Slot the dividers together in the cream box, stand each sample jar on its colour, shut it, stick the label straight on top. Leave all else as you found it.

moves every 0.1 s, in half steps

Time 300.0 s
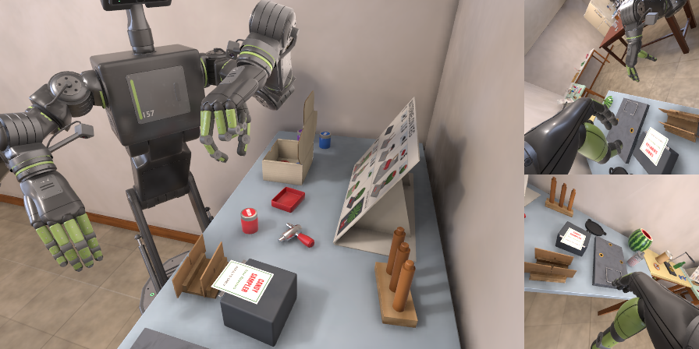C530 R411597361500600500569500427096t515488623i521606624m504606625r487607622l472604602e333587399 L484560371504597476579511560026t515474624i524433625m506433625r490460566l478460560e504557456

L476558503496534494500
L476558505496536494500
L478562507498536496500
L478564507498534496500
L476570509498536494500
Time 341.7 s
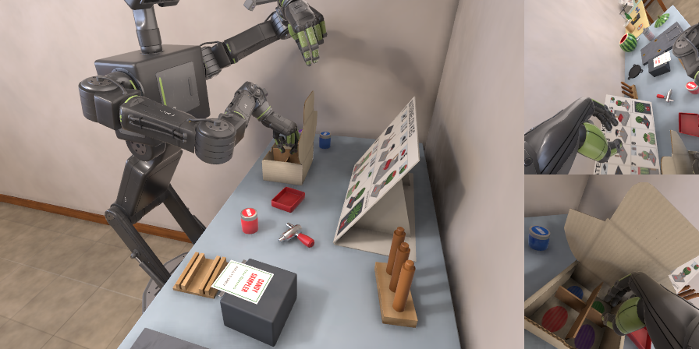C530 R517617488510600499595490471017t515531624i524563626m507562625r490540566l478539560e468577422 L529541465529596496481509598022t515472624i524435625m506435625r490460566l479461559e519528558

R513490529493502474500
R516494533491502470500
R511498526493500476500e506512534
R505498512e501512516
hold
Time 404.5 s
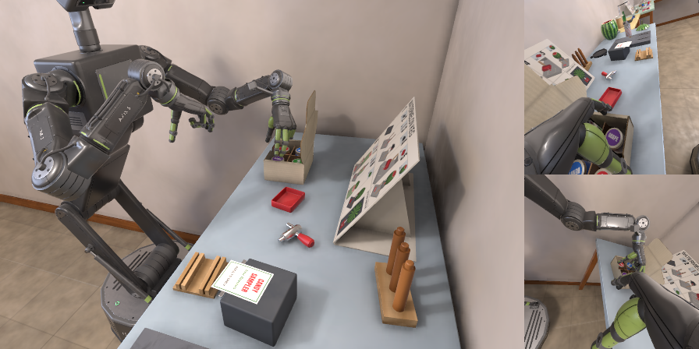C530 R445588463491599511578500562096t515488623i524606624m506606625r490540566l478540559e386583399 L504615493473596492469499595096t515512623i524395624m506395625r490460566l478461560e454595559

R569502487512528499500t500512501i500488501m500488500 L511412530496484504500t500489501i500512501m500513500
R581502484514534499500t500513501i500486501m500488500 L518394537494480504500t500485501i500513500m500513500
R579500484514534499500t500511500i500488500m500488500 L518398537496480504500t500487500i500511500m500513500
R579498486514532499500t500508500i500489500m500488500 L518398535496480504500t500488500i500512500m500512500
R577498486514532499500t500507500i500489500m500488500 L522398537494478506500t500487500i500512500m500512500
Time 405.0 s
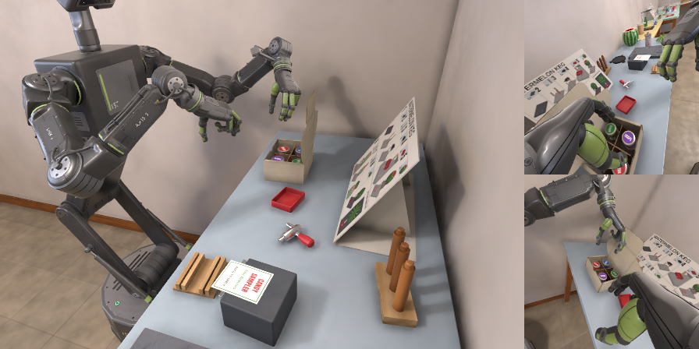C530 R465589459496597525592494538067t515505624i524586626m506588625r490540566l478540559e392584403 L509590501472594483454502589064t515493624i523414625m506414625r490460566l478461560e459585563

R578498488514534499500t500510500i500489500m500488500 L526400537492474506500t500487500i500512500m500512500
R578496490514534499500t500511500i500489500m500488500 L532404539492472506500t500489500i500510500m500510500
R578496494514534499500t500511500i500495500m500495500 L536412540494470506500t500498500i500505500m500505500
R576496496514534499500t501500500 L540424542494468508500t500498500i500503500m500503500
R576498498514534501500t500503499i500496499m500497499 L544442540492466508500m500501500
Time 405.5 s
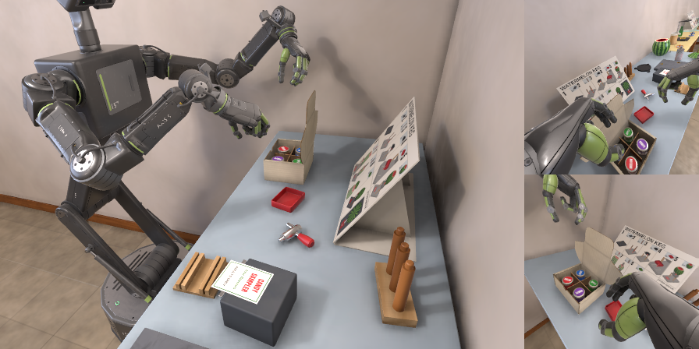C530 R489588457506592539600492504043t515517624i524574626m506575625r490540566l478540559e400584410 L520564512472590468429503570038t515481625i523427625m506428625r490460566l478461560e463571567

R576498498514532501500t500503500i500498500m500497500 L546462538492464506500t500493499i500504499m500503499r500499499l501500499
R576498502514532501500 L548488534492464506500t500497500i500502500m500501500r500499500l501500500
R574500505514534501500t500504500i500498500m500498500 L548510532492466506500t500499500i500499500r500500501
R574502509514534501500t501510498i499495499m500495498r500500497l501500498 L545534530492466506500t500502501m500499501
R577504510516534501500t500501500i500501500m500501500r500500501l500499500 L545552528492464504500t500501500i500499500
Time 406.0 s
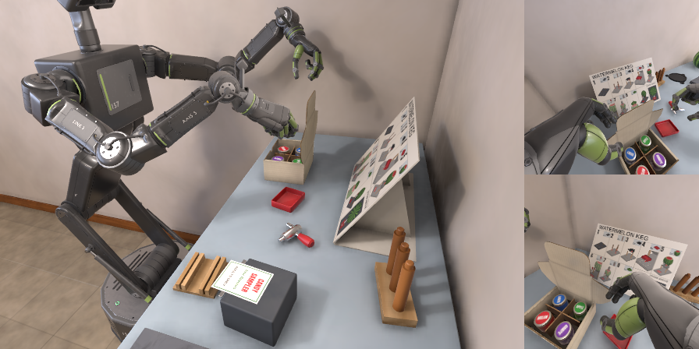C530 R509589458516587547597496476031t515524624i523569625m506570625r490540565l479540559e411582421 L532564520478586454411502546034t515477624i523428625m506429625r490460566l479461560e463569570

R577506514516534501500r500500501 L543572524492466504500t500501500
R571506517514530501500 L539586522494468504500
R543502512508520502500i500501500 L535596518494472504500
L529592515494476504500
L514556507496486502500
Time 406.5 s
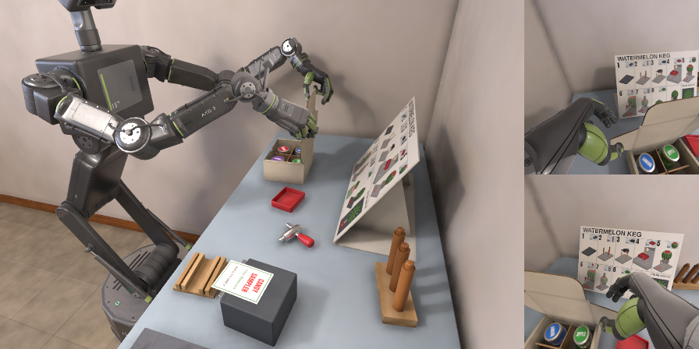C530 R524590461525582552590501456035t515522624i524572625m506572625r490540566l478539559e419578432 L545590526489582444402499518035t515478624i523428625m506428625r490460566l479461560e460583574

hold
R496498498 L496496496
L496498498502500500500
R498500500t500504500i500495500m500495500 L498500498t500495500i500504500m500504500
R500510502t500505499i500498499m500498499l501501500 L498510490t500495499i500502500m500502499r500500499
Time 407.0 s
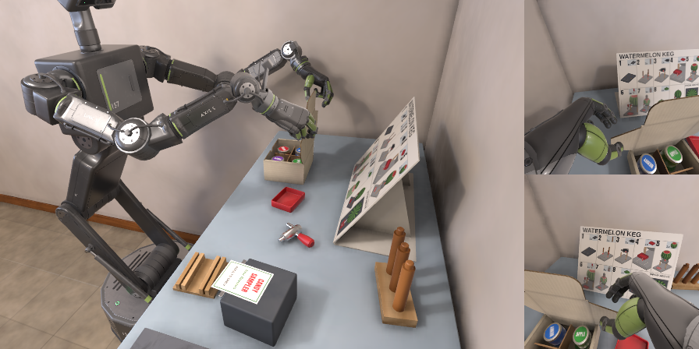C530 R524590461525582551590500456031t515524624i524569625m506570625r490540566l478539559e418578432 L545591526489582444402500518031t515476624i523430625m506430625r490460566l479461560e459584573

R502522504t500503500i500496500m500496500 L495520482t500496500i500504500m500504500
R502526508t500505499m500498499r500500499 L493524480t500495499m500503499
R502524508t500500501m500498501r499500500 L493520482t500501500i500499500m501500500
R502522510t500505499i500498499m500498499r500500499 L493518484t500495499i500503499m500502499l500500499
R502516510t500498500i500501500m500500501r500500501 L493516484t500502500i500501500m500500501l500499500
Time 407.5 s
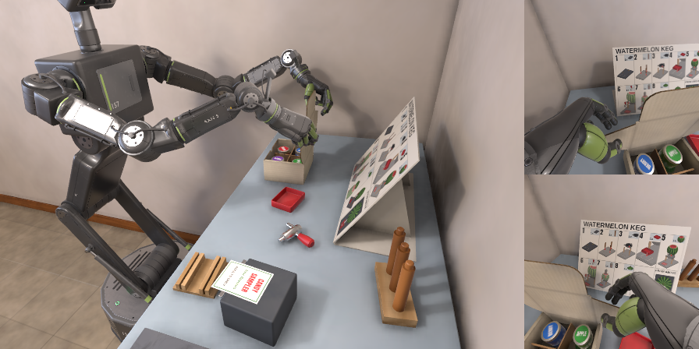C530 R526597463525582552590501456022t515529624i524566625m506566625r490540566l479539559e419580435 L544597521489582444402499518023t515471624i523433625m506433625r490460566l479461559e458587572

R500508506t500498500i500501500 L494508490t500502501r500500501l500500501
Lt500503501i500499501l500500501
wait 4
L496498498
R494496498 L496498496
hold
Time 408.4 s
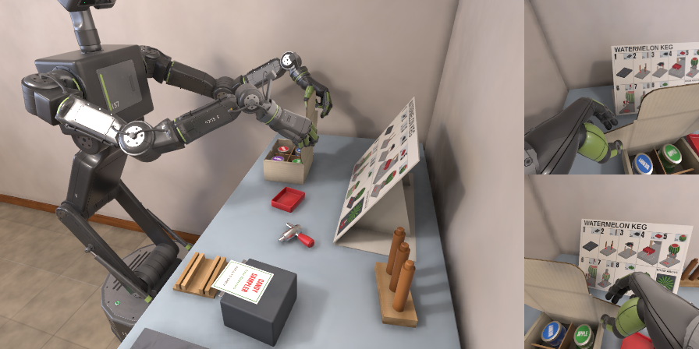C530 R526598464525582551590500456026t515526624i524567625m506567626r490540567l479540559e419581435 L544598520489582444402499518026t515474624i523433626m506433626r490460566l479461560e457588571

hold
L496496498
hold
Rt500504500i500496500m500494499 Lt500494500i500506500m500506500
hold
Rt500504500i500496500m500495499 Lt500494500i500507500m500506500
Rt500503500i500496500m500496500 Lt500495500i500507500m500506500
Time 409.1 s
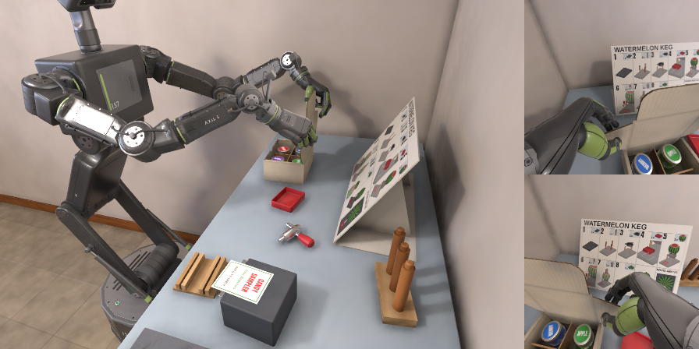C530 R526598464525582551590501456018t515530624i524564625m506562625r490540567l479540559e419581435 L544598520489582444402499518015t515468625i524439626m506439626r490460566l479461560e457588571

Rt500503500i500496500m500496500 Lt500495500i500507500m500506500
Rt500503500i500496500m500496500 Lt500495500i500507500m500506500
Rt500504500i500496500m500496500 Lt500495500i500506499m500506499
Rt500504500i500496500m500496500 Lt500495500m500505499
Rt500504500i500495500m500496500 Lt500497499i500503499m500502499
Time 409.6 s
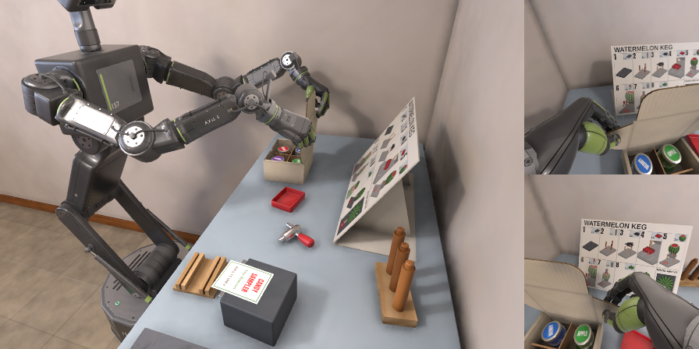C530 R526598464525582551590501456007t515535624i524557625m506556625r490540567l479540559e419581435 L544598520489582444402499518000t515463625i524448626m506447626r490460566l479461560e457588571

Rt500504500i500495500m500501500 Lt501491497i499504499m500503498r500500498l500500498
Rt499504500i500495500 Lt501486494i498507497m500506496r500500497l501500497
Rt499504500i500496500 Lt502485494i498507497m499507496r500500497
Rt500502499i499498499m500498499r500500499 Li498508497r500500497l501499497
Rt501507497i498496497m500495498r500500498l500500499 Lm499507497r500500497
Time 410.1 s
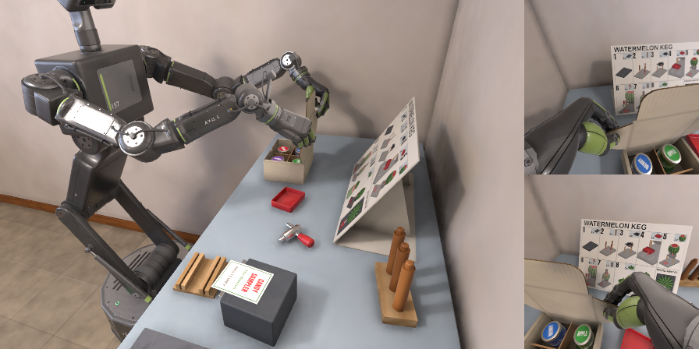C530 R526598464525582551590500456001t515539625i524553626m506557625r490540567l479540559e419581435 L544598520489582444402499518000t515461624i524449625m506447625r490460563l479461557e457588571

Rt502512495i498493496m500493497r500500497l500500497 Lr500500497l500500498
Rt502513495r500500497 Lt502485495r500500497l500500498
Rr500500497l501500498
Rr500500497l501501498 Lr500499497l500499498
Rr500500497l501501498
Rr500500497l500500498
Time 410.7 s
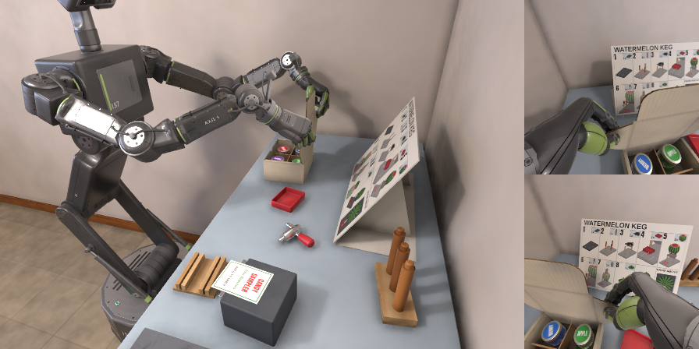C530 R526598464525582551590501456000t515540624i524553625m507554624r490540561l479540555e419581435 L544598520489582444402499518000t515462624i524449625m506447625r490459558l479459553e457588571

Rr500500497l500500498 Lr499499499l500499498
R492496500500508500500 L492496500500490500500
R484498505500522500500r500501498l500501498 L484496501500476500500e487526515
R478498509500532500500 L476498501500468500500r500499499
R478498511500536500500 L474498501500466500500
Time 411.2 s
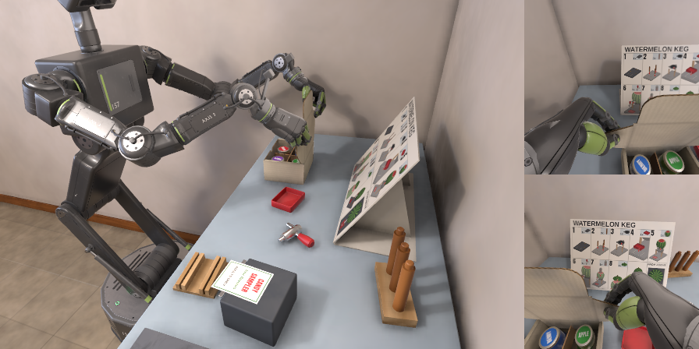C530 R523598465533582546581501441000t515540623i524552625m507555625r490541557l478541552e417584435 L541598521500582443400499500000t514462624i524450625m506447626r490458556l478458551e455594574

R481498513500536500500t502511496i498494498m499494497r500501499l500501499 L476498499500464500500
R481498515502534498500e505506516 L476498495498464500500
R481498517502534496500 L474498491496466498500
R481498521506534494500t504511496i499495498m499492496r499501499 L471498487492466498500t505485495i498505498m499510495r500499499
R483498529508532492500 L471500483490468498500
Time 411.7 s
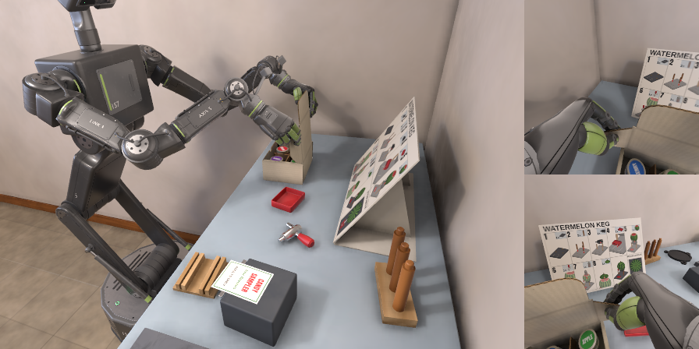C530 R520599467548580535559500419000t513541623i523552625m506557625r490542556l478542551e417588438 L537598521518580443405500470000t513460624i524450625m506445626r490458556l478458551e449602574

R483498533508532492500 L469498479488468499500
R488500539512530495500e512500537 L469500471488470503500t506487496i498508497
R492500542518526499500t504509497i498491497m500493498r500501500e516488535 L470500465486474509500
R498500542522522501500i498490497m500496499e518480533 L474500461483478515500m500506497
R502502544526522503500e520476533 L478500459481478517500t502485494i497512495m500503498e502498458
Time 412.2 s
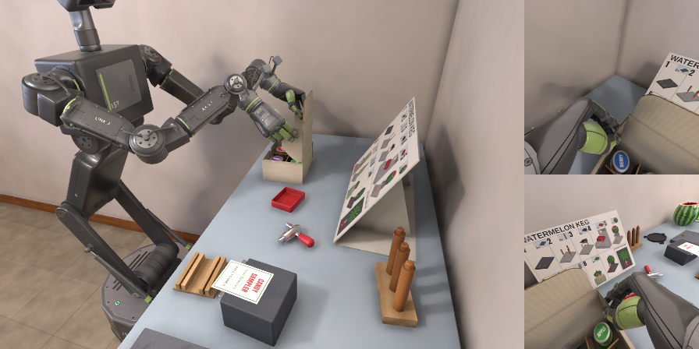C530 R518599474561574529531511406002t519539624i524559627m505553624r490543556l478542551e419588446 L531598516532574441419489443001t518462625i524444627m506448625r490457556l478458551e445608566

R502502540522516503500t498511496m500498499e515480527 L484502463485484515500e505494470
Rt497512495m500495497e509490520 L489502470t498486495m500505498e503494482
L491502476496504504500t497485494i497516495m500508497e502496490
hold
hold
hold
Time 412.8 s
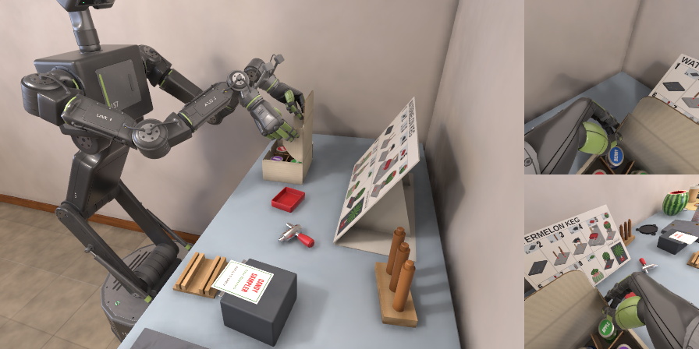C530 R518598475563573528523517404004t520540623i524562628m506556625r490543556l478542551e421585448 L530598515534572440425483436003t520462625i524441628m506446625r490457556l478458551e446607563

R495510532502492494500 L483510475496508494500
R486516539499492486500e490520492 L471516475493508488500
R476522541497490482500e485522479 L463522480491510484500
R474528539497488480500e481528479 L461528484491510482500
R474534535497488480500 L463534488491510482500
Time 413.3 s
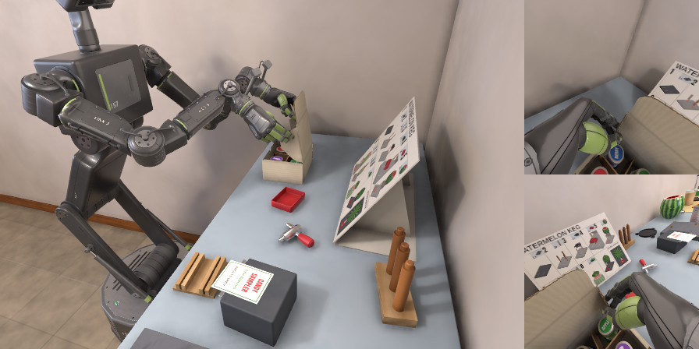C530 R514601478573565524524509403005t520540623i524564628m506557625r490543556l478542551e418590444 L525601515544565438423491437005t520462625i525440628m507445626r490457556l478458551e438615567

R475536529497488482500 L467536489491510482500
R477538523497490484500 L474538495493510484500
R479540517497490484500 L478540499493508484500
R480540511495490486500 L482540501495508486500
R480538507495492488500 L484540503497508488500
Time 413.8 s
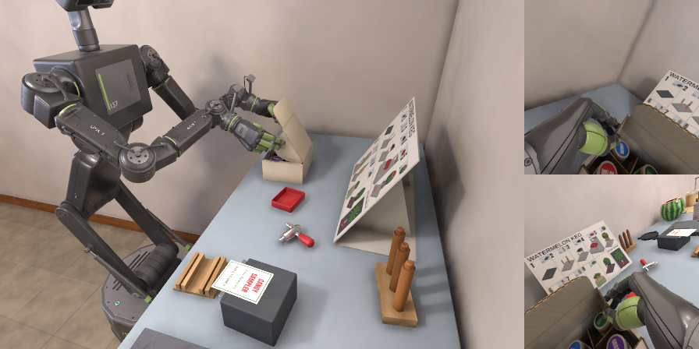C530 R507608479583552522527499404005t517540623i525562628m506556625r490543556l478542551e411599439 L519607519553552433421501438004t516463625i525442628m507446626r490457556l478458551e424625575

R482538505496494490500 L486540505497506488500t502484495i497514495
R484540503494496490500t501513496i497486496m500493498 L488542503498504490500
R486542503494496490500 L488542503500502490500
R488540503496496492500t502514495i498489496m500495498 L490540500500502490500
R494526502496498496500 L494528498500502494500t503482494m499504498
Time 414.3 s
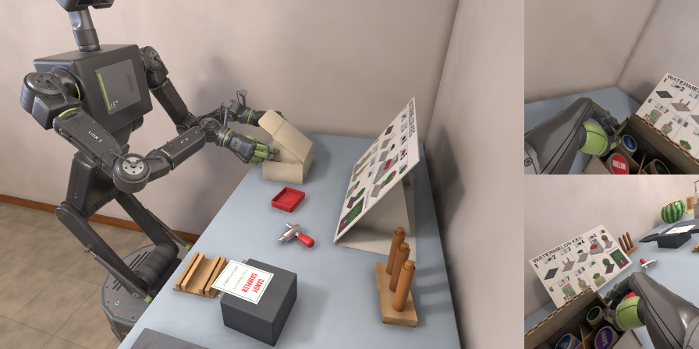C530 R503616479588544521527491404004t517538624i524558627m506554625r490543556l478542551e405606438 L517616521559544432421510439003t517464625i525445627m506449625r490457556l478458551e412629579

R498514500498498500500
hold
hold
Rt501511496i498493498m500497499 Lt502486496i498508498m500502499
Rt500504499i499497500m500499500 L500506496t501495499i499503499m500501500
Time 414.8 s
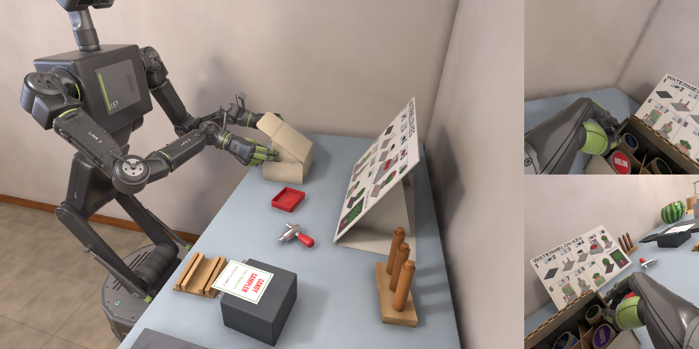C530 R503617480588543520527490404004t518538624i525559627m506554624r490543556l478542551e404606438 L516617521559542431422510439003t518464625i526443627m506449625r490457556l478458551e411630578

Rt500499500i500501500m500501500 Lt500501500i500499500m500499500
Rt500497500i500503500m500503500 Lt499504500i500495501m500497500
Rt500495500i500507500m500506500 Lt499505499i500494500m500494500
Rt498489500i500513500m500511501r500499502l501498502 Lt498512499i499487498m500486501r500502504l500501504
Rt498492500i499507498r500498506l500499503 Lt498507499i500486497r500501503l500501503
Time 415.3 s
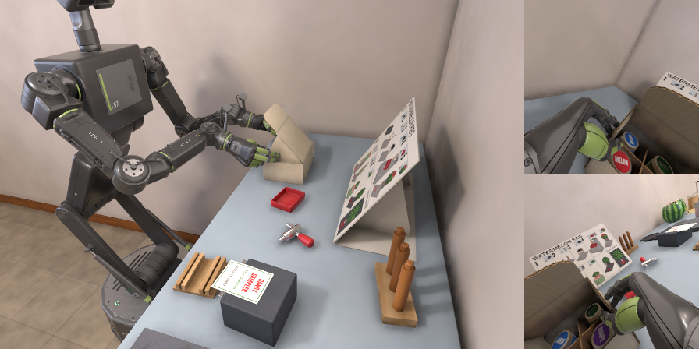C530 R503618480587544521528490405022t517529624i525569627m506563625r490542558l478541552e404607438 L517618520558543431421510439021t517474625i524436627m506439625r490458558l478459553e411630579

Rt498496500i499501498m500506500r500499504l501498505 Lt498503500i499491496m500492500r500502506l501502506
Ri499497499l500499503 Li499498499r500501504l500501503
Rt499500500m500501500r500500502l501498503 Lt499498500i499503500m501499500l500500503
Rt499500500l501499503 L498498500r500500502l500500502
Rr500500502 Lr500500502
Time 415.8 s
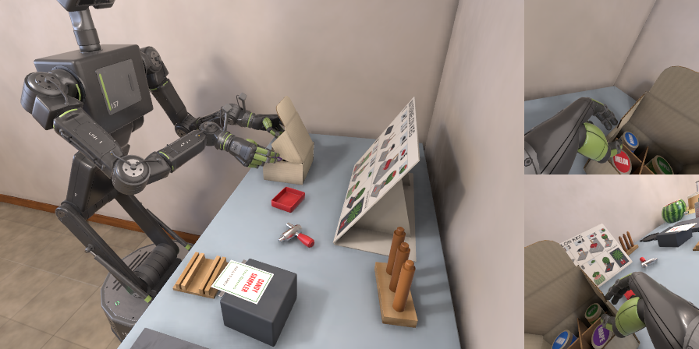C530 R503618480587544521528490405025t515527624i524567626m506567625r490541563l479539558e404607438 L517618520558544431421510440025t515473625i523433625m507434625r490460563l478460558e411630579

R496496500r500500502l500500502 L496496500r500500502
R482490503r500500502 L482490507r500500502l501500501e497500514
R464484504r500500502 L469484513r500500502
R454480500 L461480522
R452476494r500499501 L461476530
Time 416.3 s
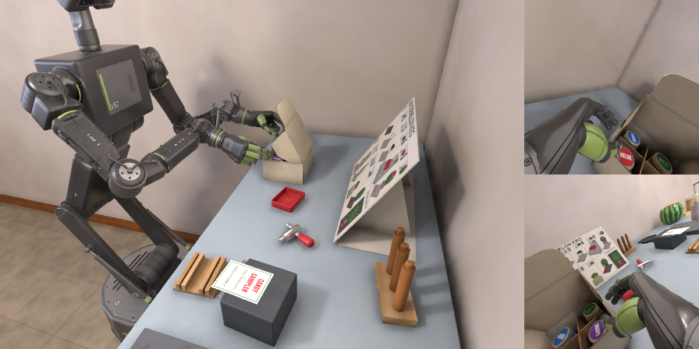C530 R496615480587544521528490405025t515527624i524567626m506567625r490541565l479539559e402608436 L510615524558544431421510440025t515473624i523433625m507434625r490460566l479460559e408630583

R449472484 L466472542
R449472476 L474472547
R467482481e487496475 L485480531
R488492493 L492492510
R500496498 L498498500
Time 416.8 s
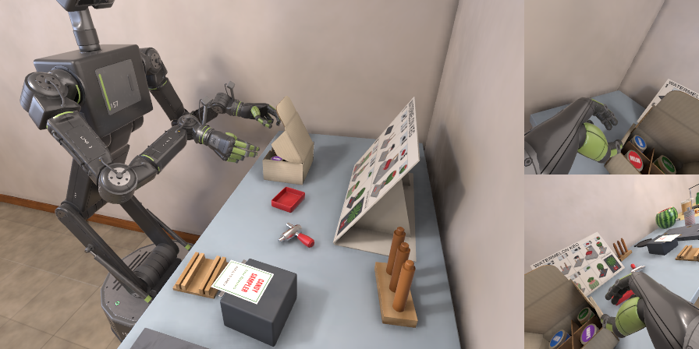C530 R488611477587544521528490405025t515527624i524567626m506567625r490540566l479539559e398608430 L506610532558544431421510440025t515473624i523433625m507434625r490460566l479460559e404629591

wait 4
R498498500
hold
R498498500
hold
hold
R494496454
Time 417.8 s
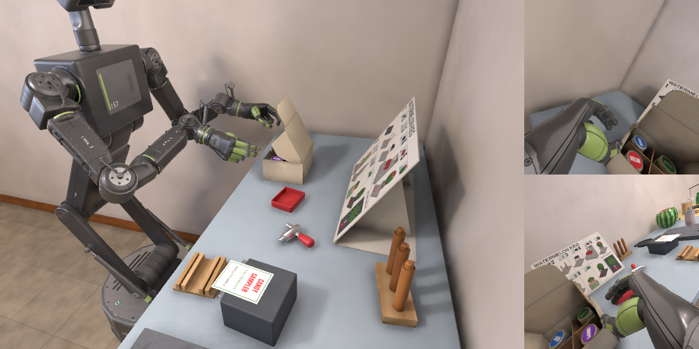C530 R488611477587544521528490405025t515527624i524567626m506567625r490540566l479539559e398608430 L506610532558544431421510440025t515473624i523433625m507434625r490460566l479460559e404629591

R490496406e459486428
R487496384e448476414
R489496386e446472420
R489496392e443472429
R489496400e445472438
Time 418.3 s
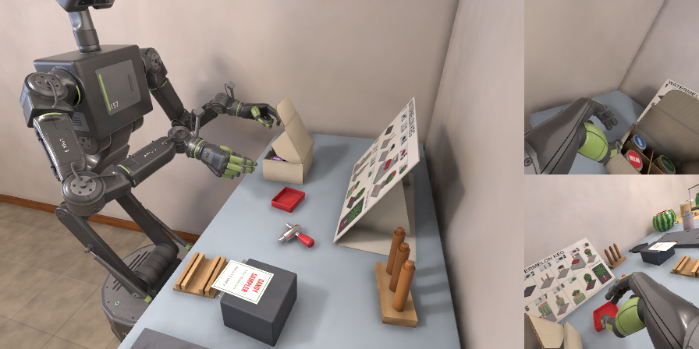C530 R485610449587544521528490405025t515527624i524567626m506567625r490540566l479539559e385602410 L506610532558544431421510440025t515473624i523433625m507434625r490460566l479460559e405629591

R493496436e464480464
R497496476e487492487
hold
hold
hold
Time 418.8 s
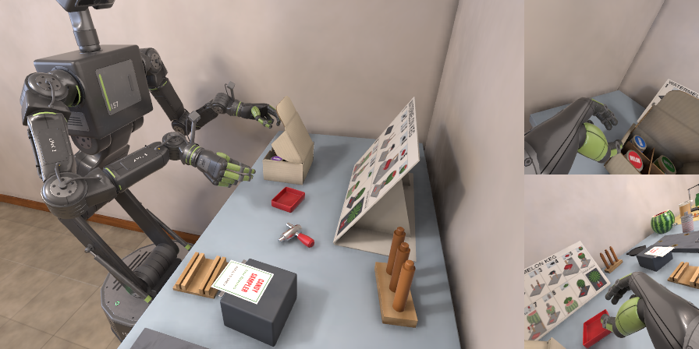C530 R485610441587544521528490405025t515527624i524567626m506567625r490540566l479539559e380600405 L506610532558544431421510440025t515473624i523433625m507434625r490460566l479460559e405629591

hold
R498498502
hold
hold
hold
B502497505
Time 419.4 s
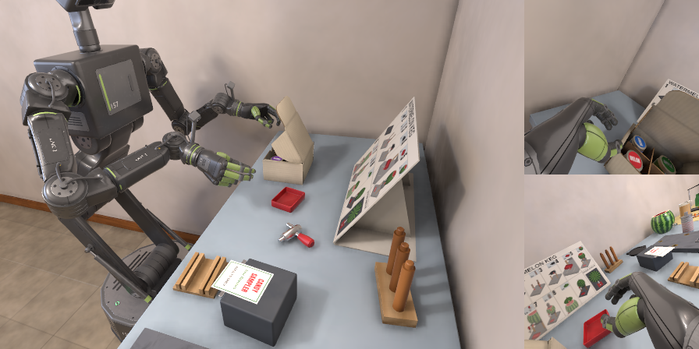C530 R485610441587544521528490405025t515527624i524567626m506567625r490540566l479539559e380600405 L506610532558544431421510440025t515473624i523433625m507434625r490460566l479460559e405629591

B509488518
R500500498 B518476536
B526467551
B530462559
B529463557
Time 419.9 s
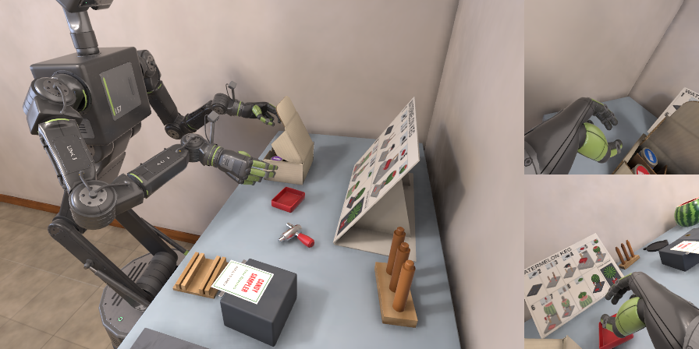C530 R503610444583544535543490410025t515527624i524567626m506567625r490540566l479539559e401600394 L508610537568544442432510428025t515473624i523433625m507434625r490460566l479460559e400629581

B524468548
B517479533
B507492514
hold
hold
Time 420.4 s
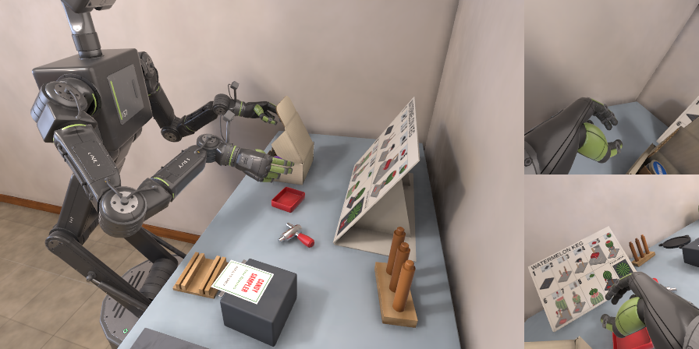C530 R511610449580544542551490414025t515527624i524567626m506567625r490540566l479539559e419600388 L509610541573543447438510422025t515473624i523433625m507434625r490460566l479460559e396629574

hold
hold
hold
hold
hold
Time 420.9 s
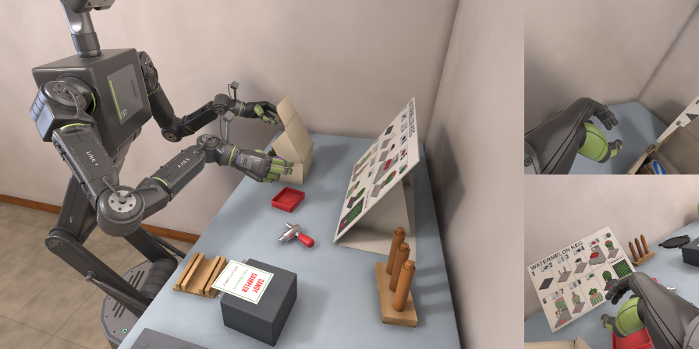C530 R511610448580544542551490414025t515527624i524567626m506567625r490540566l479539559e418600388 L510610541573544447438510422025t515473624i523433625m507434625r490460566l479460559e397629574

hold
hold
R506476500492488504500t500494500i500505500m500506500 L502458494510512502500t500506500i500494501m500493500
R514456499486474509500t500482500i500517500m500518500 L507420486518522503500t500518500i500483501m500482500
R516448499484468509500t500484500 L511408481522526503500t500526500i500474500m500474500
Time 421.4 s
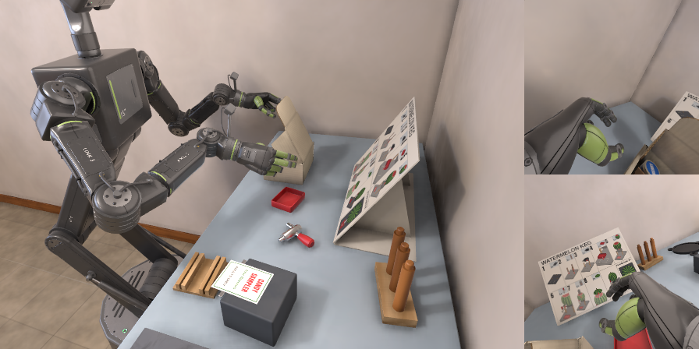C530 R513604448572550548561487422048t515516625i524578626m506578625r490540566l479539559e419595385 L510600539567549444430515430049t515484625i524421626m507421626r490460566l479460559e404625579

R514456501484468511500 L509416478522526503500e578442552
R512460505484468509500 L507422476524526505500i500490499
R510468508484468509500 L505430474524526505500
R510474508484468509500e509446482 L507436470524526503500
R510478508484468509500 L506442466524524503500
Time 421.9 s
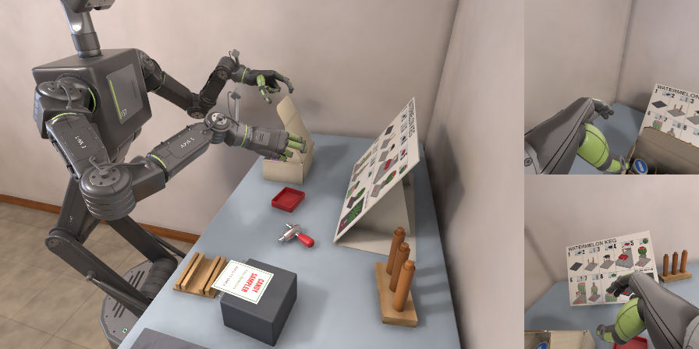C530 R516596450551563558582483446060t515509624i524584626m506585625r490540566l479539559e422581379 L512582531551564443415526453079t515500624i524406625m507406625r490460566l479460559e424610589

R511484512486468507500 L506448462524524505500
R511490512486468507500 L506456460524524505500
R511494514486466507500 L504462458524522505500
R509496516486466507500 L504468456526522505500
R509502516486468507500 L504474454526522505500
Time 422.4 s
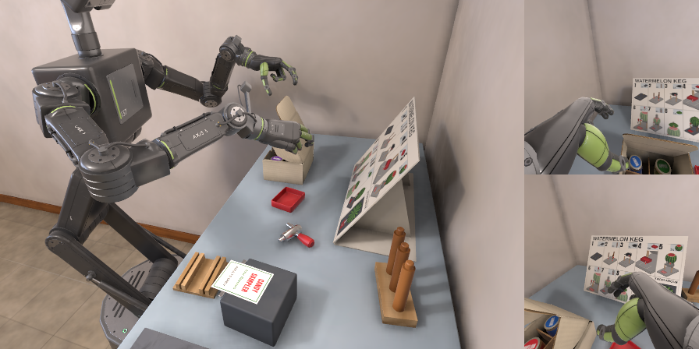C530 R519595454528573562596484475060t515509624i524584626m506585625r490540566l479539559e425571378 L514573520536580451407529479079t515500624i524406625m507406625r490460566l479460559e440596585

R509506518486468507500 L502480454526522507500
R509508520486466505500 L502486454526520507500
R511512520484466505500 L504490454526520507500
R511516518484466505500 L502496454526520507500
R513518519486466503500e534494536 L502502454526520509500
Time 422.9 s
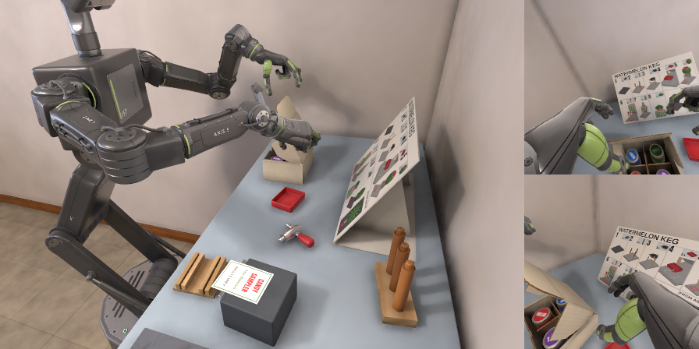C530 R522599459505582556599488508060t515509624i524584626m506585625r490540566l479539559e432565384 L515571508522592467403524505079t515500624i524406625m507406625r490460566l479460559e451585576

R513522519486468503500 L500508456526518509500
R513522521486468503500 L500510458526518509500
R511526522486466503500 L500514460527518511500
R513528521486466503500 L498518462527516511500
R515530519486466501500 L498522464527516511500
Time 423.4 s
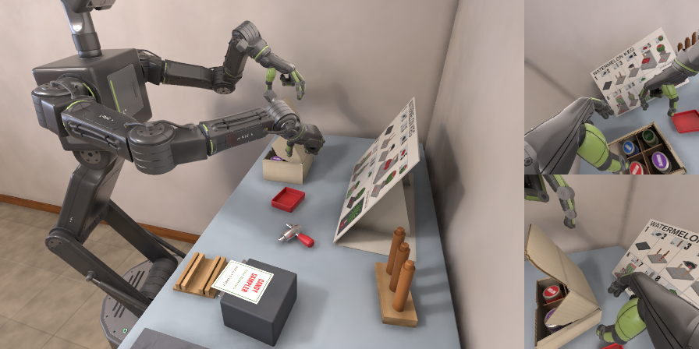C530 R526607464487589544592494539060t515509624i524584626m506585625r490540566l479539559e441567397 L515576498508599490404510525079t515500624i524406625m507406625r490460566l479460559e458577565

R517532519486466501500 L499522468525514511500
R517536519484468501500 L497514482516510507500
R515532519486470501500
R507518512490480498500
hold
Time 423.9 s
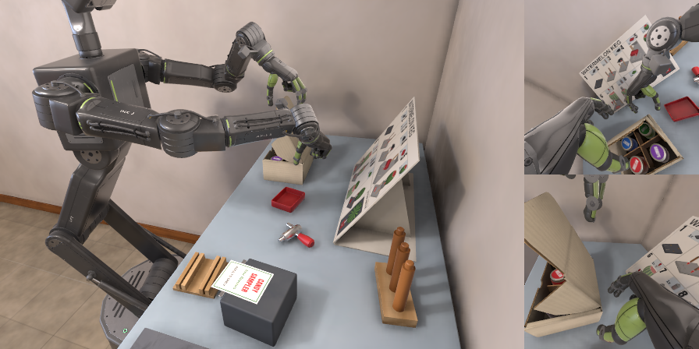C530 R529615467477593530580500560060t515509624i524584626m506585625r490540566l479539559e450569417 L515579495503600499405503532079t515500624i524406625m507406625r490460566l479460559e460573559

R498498498
hold
hold
hold
L498498500
L498498500
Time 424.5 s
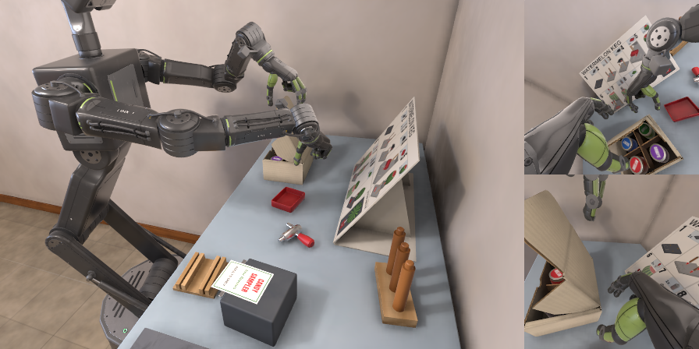C530 R530615467477593530580500560060t515509624i524584626m506585625r490540566l479539559e450569418 L515579495503600499405503532079t515500624i524406625m507406625r490460566l479460559e460574559

L498500500
hold
hold
hold
Lt501513498i497505500m497504500r500502504l501501504
Lt502518496r499499508l500499506
